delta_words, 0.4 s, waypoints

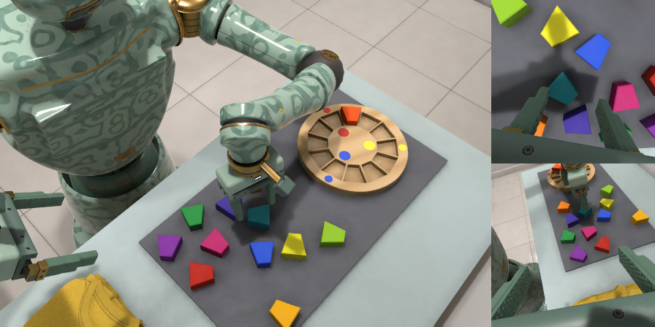R -256 588 282, 64 63 43, 59 -5 -80, 110. L 17 745 405, 9 99 -13, -87 1 -50, 60. Base. Camera 1600, 0 83 56, 100 0 0

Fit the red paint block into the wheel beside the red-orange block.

R right 0 tipaway 0 L left 99 down 16 near 113 tipaway 8 cw 25 tipleft 3 B500500500
